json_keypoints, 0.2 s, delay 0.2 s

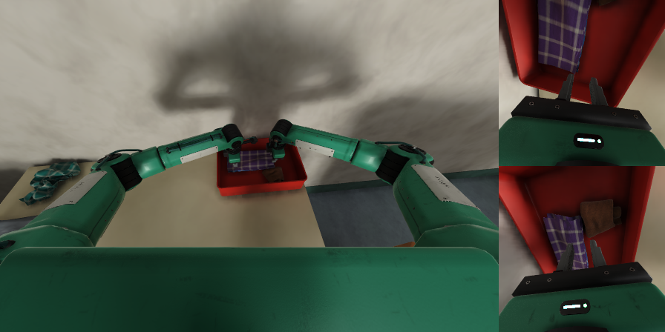R 650 -118 160, 19 3 -98, -97 -12 -19, 32. L 625 70 159, 18 2 -98, -97 -13 -18, 32. Base. Head 0 54. Camera 130 -1 816, 58 0 -82, 0 -100 0
{"right": {"points": [626.7, -121.3, 278.2, 675.1, -114.3, 165.5, 624.1, -120.8, 155.4]}, "left": {"points": [602.6, 67.1, 276.9, 599.1, 66.5, 154.1, 650.0, 73.3, 163.7]}, "base": [0.0, 0.0, 0.000], "head": [0.001, 0.951]}

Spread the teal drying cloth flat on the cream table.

{"right": {"points": [639.8, -132.8, 301.4, 671.0, -115.8, 183.9, 619.0, -121.7, 180.9]}, "left": {"points": [602.1, 98.6, 309.5, 579.1, 89.9, 188.3, 637.9, 100.9, 191.1]}, "base": [0.0, -0.1, 0.000], "head": [-0.002, 0.952]}
